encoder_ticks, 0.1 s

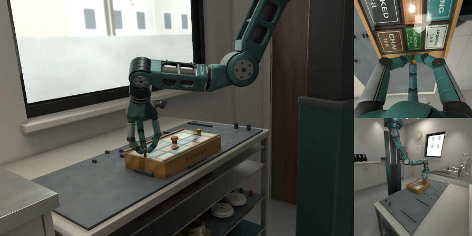R joints -71 19 81 -39 -91 -104, 282 372 88, -1 -1 -100, -99 16 1, 10, tips 0 -12 152, 11 6 152, -12 7 152. Torso joints 788. Base. Camera -572 655 381, 88 -41 -22, -43 -90 -6
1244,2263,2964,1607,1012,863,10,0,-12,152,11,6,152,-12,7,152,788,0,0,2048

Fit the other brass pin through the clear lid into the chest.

1243,2262,2949,1607,1023,872,0,0,1,144,-8,-5,140,6,-4,140,788,0,0,2048
